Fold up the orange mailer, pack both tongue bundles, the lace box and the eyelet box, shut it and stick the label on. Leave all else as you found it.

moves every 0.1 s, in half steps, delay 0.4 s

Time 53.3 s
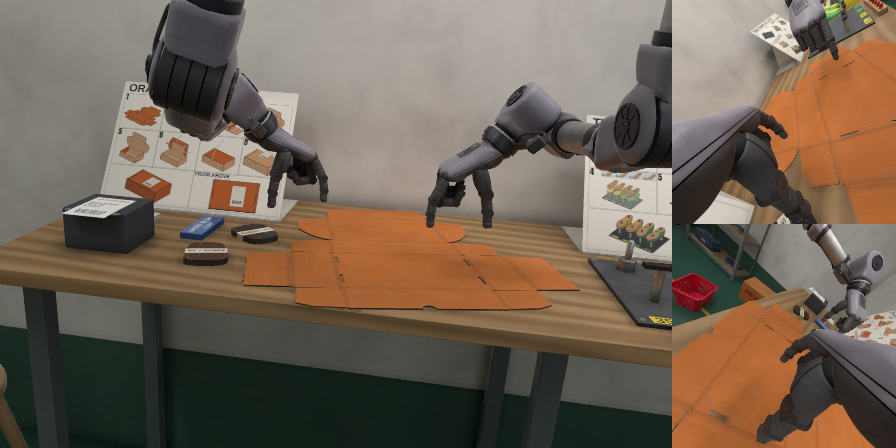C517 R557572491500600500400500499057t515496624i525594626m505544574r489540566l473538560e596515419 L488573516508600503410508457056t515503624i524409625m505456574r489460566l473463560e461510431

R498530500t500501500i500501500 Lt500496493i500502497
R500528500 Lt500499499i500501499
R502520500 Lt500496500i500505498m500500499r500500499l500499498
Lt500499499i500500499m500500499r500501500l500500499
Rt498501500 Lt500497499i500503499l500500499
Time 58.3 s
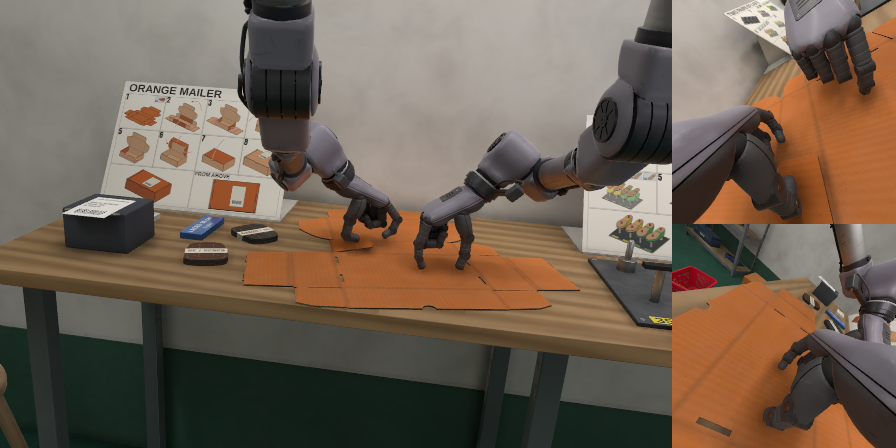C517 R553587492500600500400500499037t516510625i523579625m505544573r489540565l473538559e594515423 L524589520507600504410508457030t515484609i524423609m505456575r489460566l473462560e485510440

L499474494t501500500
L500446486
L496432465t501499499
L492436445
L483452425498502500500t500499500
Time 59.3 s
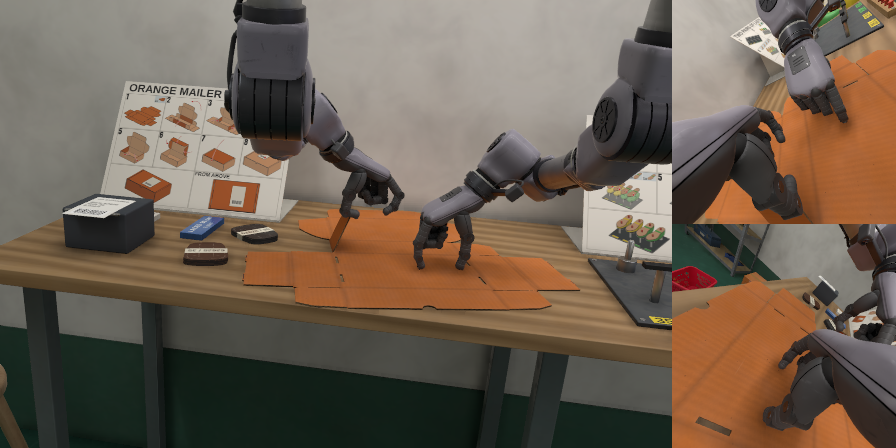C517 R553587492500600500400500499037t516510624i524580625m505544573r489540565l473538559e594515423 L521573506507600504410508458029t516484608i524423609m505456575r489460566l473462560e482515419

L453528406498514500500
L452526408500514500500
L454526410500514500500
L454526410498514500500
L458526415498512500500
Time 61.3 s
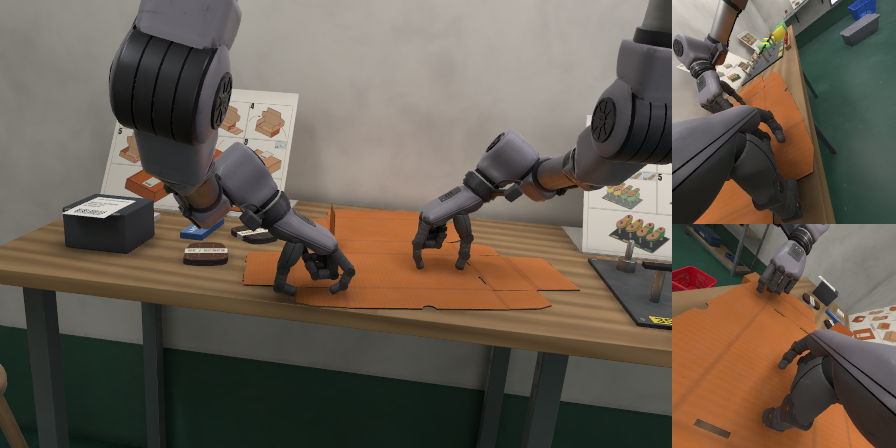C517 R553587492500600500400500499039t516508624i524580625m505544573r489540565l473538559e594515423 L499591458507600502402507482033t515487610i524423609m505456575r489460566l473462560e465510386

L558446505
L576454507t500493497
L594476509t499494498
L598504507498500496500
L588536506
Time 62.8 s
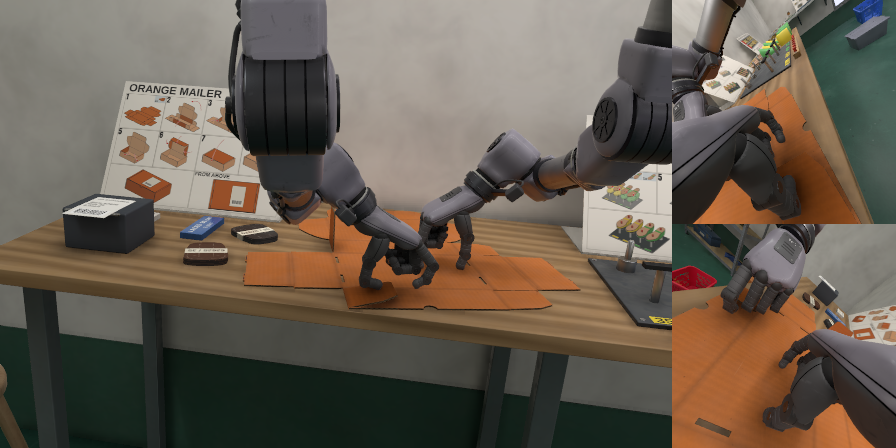C517 R553587492500600500400500499039t516509624i524582625m505544573r489540565l473538559e594515423 L531589461508600501402508482030t515485608i524423609m505456575r489460566l473462560e490512388

L498474500
L497448506
L491434525
L481436544
L461452556500498500500t500499500
L446472552500496500500
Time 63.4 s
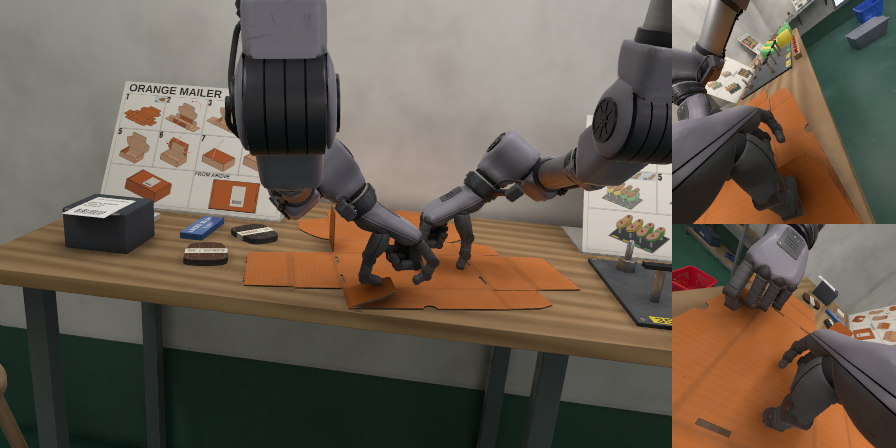C517 R553587492500600500400500499039t516509624i524582625m505544573r489540565l473538559e594515423 L531584462508600501402508482030t516485608i524423609m505456575r489460566l473462560e491512386

L425496540500492500500
L412514528500488500500
L403524521500486500500
L405524519500486500500
L401526519500486500500
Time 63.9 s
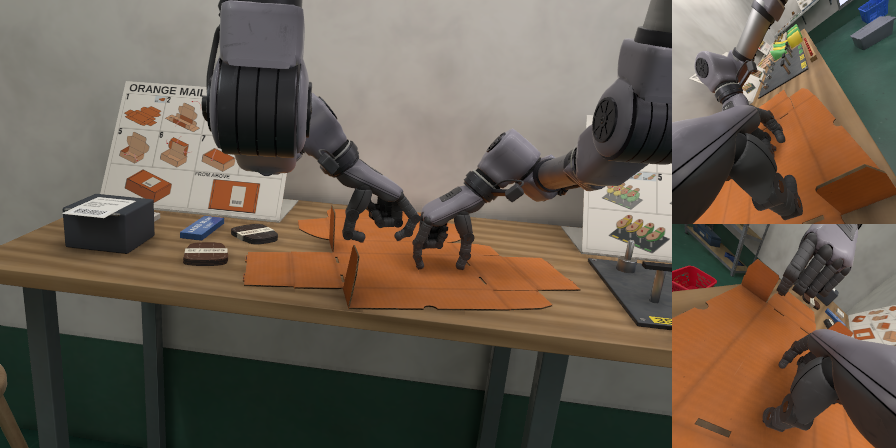C517 R553587492500600500400500499039t516509624i524582625m505544573r489540565l473538559e594515423 L520573474508600502403508479029t516484608i524423609m505456575r489460566l473462560e480514395

L401526519500486500500
L401526519500486502500
L407526517500486502500
L414526516502486502500
L424528513502488500500
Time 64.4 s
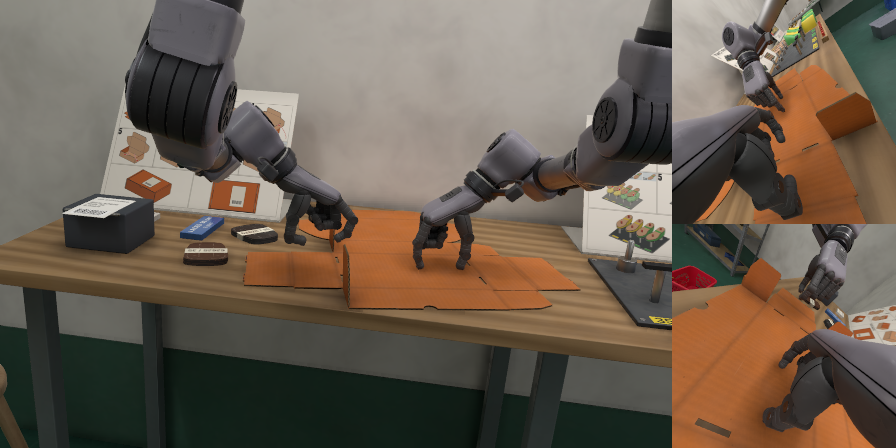C517 R553587492500600500400500499039t516509624i524582625m505544573r489540565l473538559e594515423 L494579481508600502406508467029t516484608i524423609m505456575r489460566l473462560e460512400

L453536507
L482540502500498502500
L500534498
L502522498
L506512499
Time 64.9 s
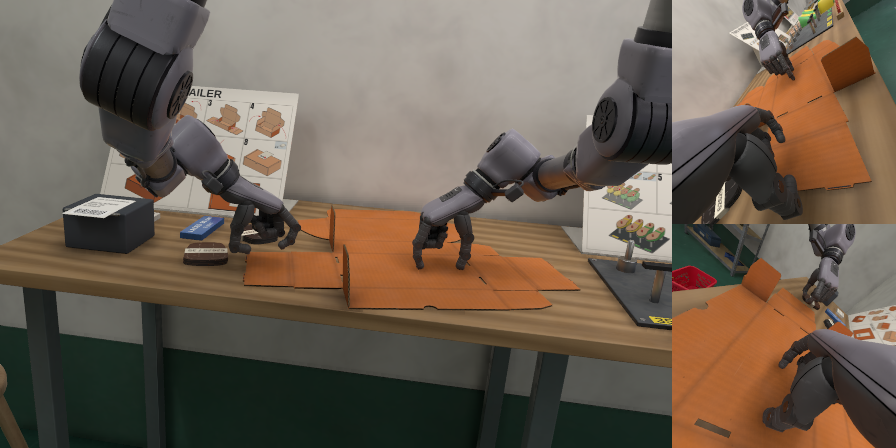C517 R553587492500600500400500499039t516509624i524582625m505544573r489540565l473538559e594515423 L474587486508600504410509457029t516484608i524423609m505456575r489460566l473462560e451509405

L510504499
L512502497
L514500498
L512496497
L510490497
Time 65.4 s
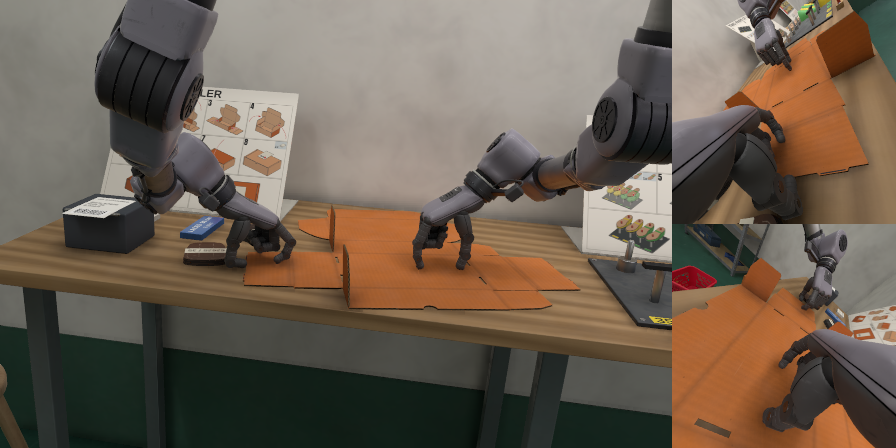C517 R553587492500600500400500499039t516509624i524582625m505544573r489540565l473538559e594515423 L474592486507600503410508457030t516485608i524423609m505456575r489460566l473462560e453510408

L512478499t501497499
L514468500t502496498
L522458501
L528458501t502495497
L524472499t503494497
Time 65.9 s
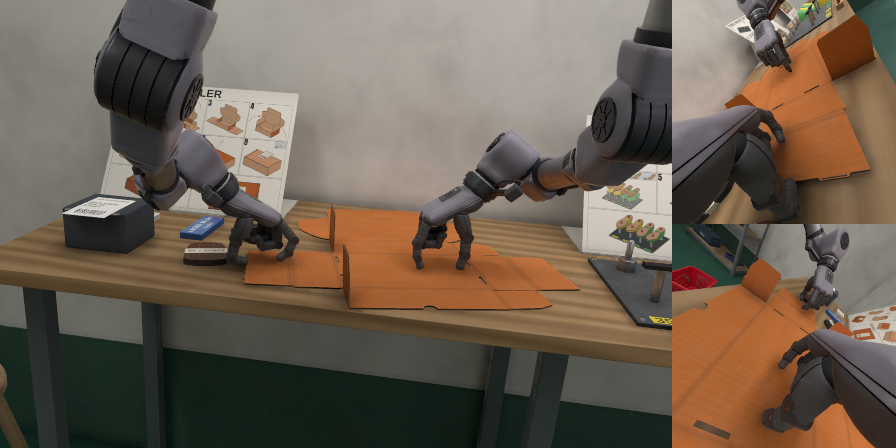C517 R553587492500600500400500499039t516508624i524581625m505544573r489540565l473538559e594515423 L475589486506600503410507457032t514487610i524423609m505456575r489460566l473462560e453510406

hold
Lt503494497
hold
Lt503495498
hold
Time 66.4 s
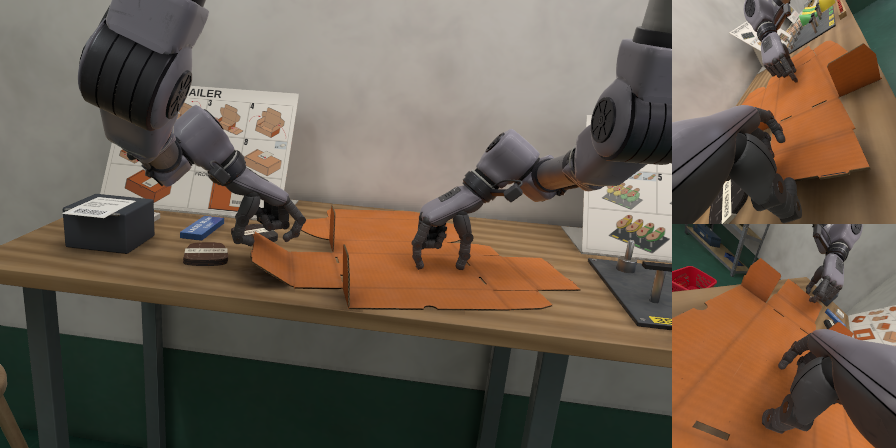C517 R553587492500600500400500499040t516507624i524580625m505544573r489540565l473538559e594515423 L477581486506600503410507457031t515485609i524423609m505456575r489460566l473462560e451509403

hold
L526490501
L544476503t502498500
L556474503
L560482503t501499500
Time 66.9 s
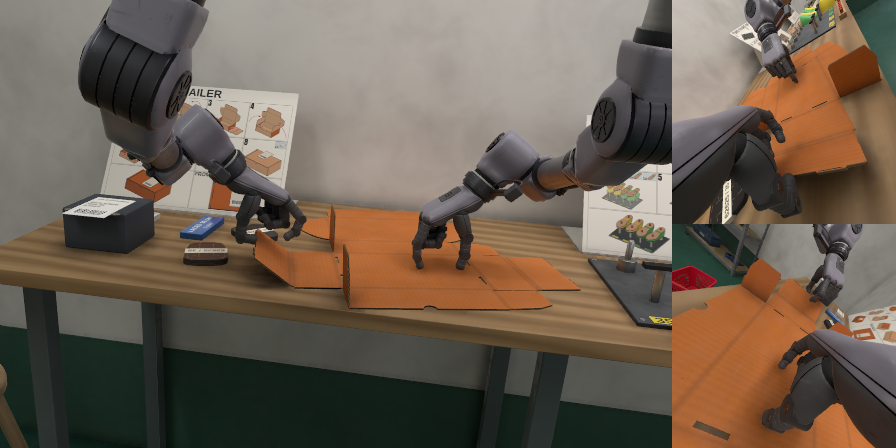C517 R553587492500600500400500499040t516507624i524580625m505544573r489540565l473538559e594515423 L478581486506600503410507457028t516482607i524423609m505456575r489460566l473462560e451509403

L562492503
L550498502
L500498496
L445500490t500500501
L413516486t499500501
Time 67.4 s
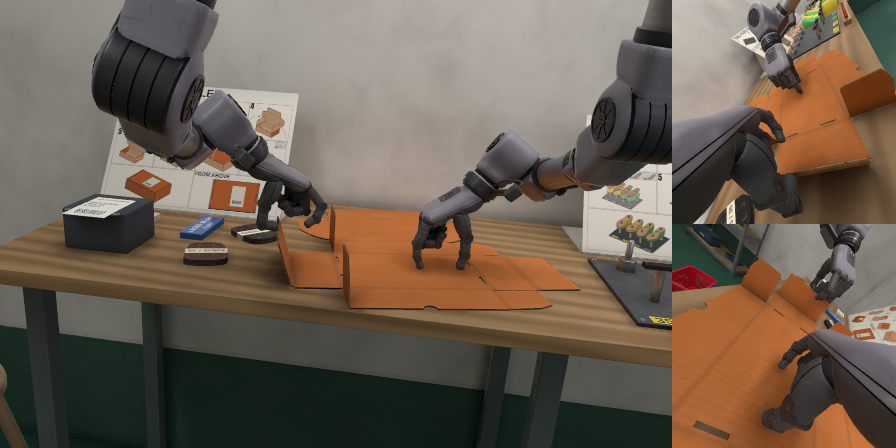C517 R553587492500600500400500499039t516508625i524581625m505544573r489540565l473538559e594515423 L490575488506600503410507457028t517483607i524423609m505456575r489460566l473462560e457511402

L417534488
L447554492t499500500
L478564495t499501500
L504550496
L518524500
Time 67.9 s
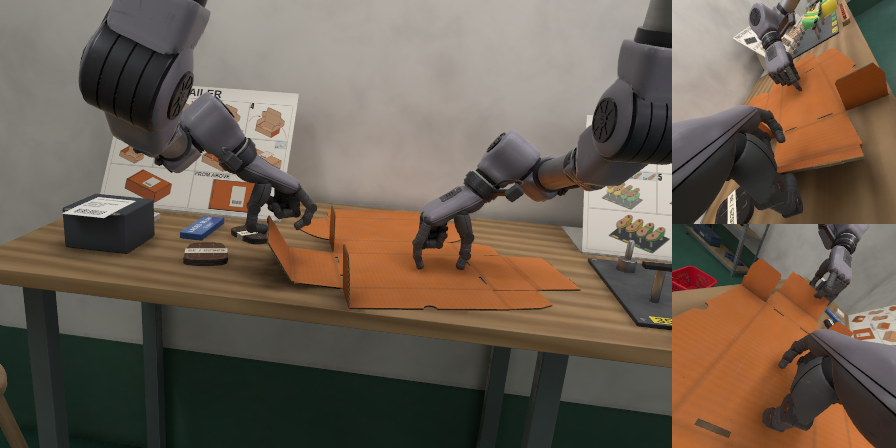C517 R553587492500600500400500499039t516509624i524582625m505544573r489540565l473538559e594515423 L478578486507600503410508457028t516483608i524423609m505456575r489460566l473462560e450508403

L529502497
L535484496
L535458496
L538436500
L548428504
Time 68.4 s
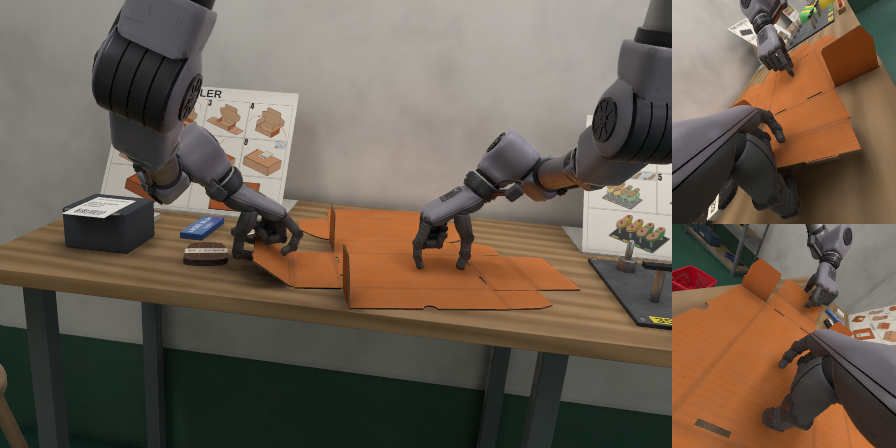C517 R553587492500600500400500499039t516509624i524582625m505544573r489540565l473538559e594515423 L479588486507600503410508457029t515484608i524423609m505456575r489460566l473462560e454510405

L560428505
L572438506
L580448507t501500500
L590464508
L592480509
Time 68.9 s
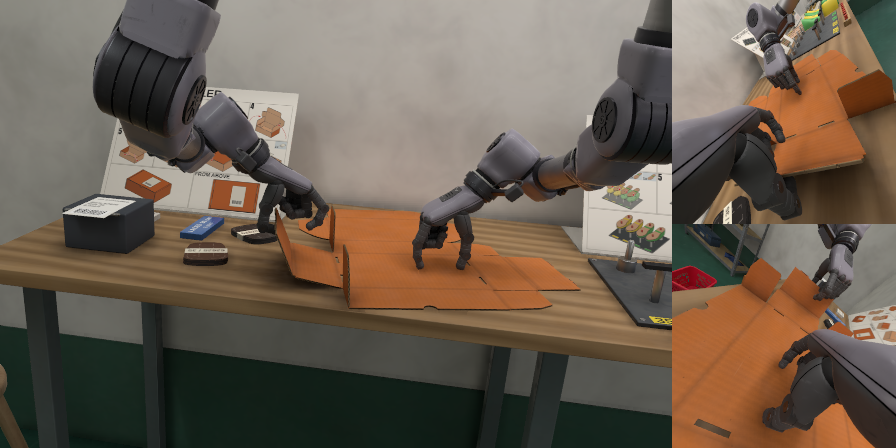C517 R553587492500600500400500499039t516509624i524582625m505544573r489540565l473538559e594515423 L491572487506600504410507457030t515484609i524423609m505456575r489460566l473462560e456510401

L592500509
L586516508t501499499
L580532507t500499499
L572538504
L542528501
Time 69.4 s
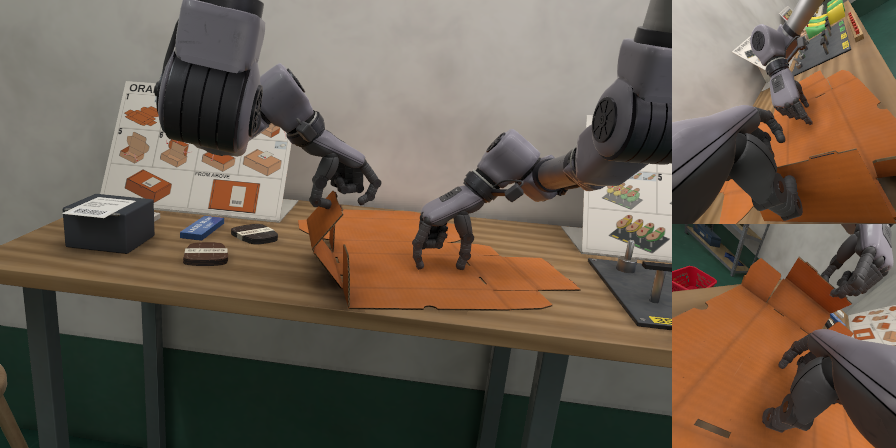C517 R553587492500600500400500499039t516509624i524582625m505544573r489540565l473538559e594515423 L514564489506600504410507457030t516485609i524423609m505456575r489460566l473462560e475515402

hold
hold
L498502498t500501501
R503516490t499494500 L498498498
R503492490t499492500i501509501 L498470498t499501501
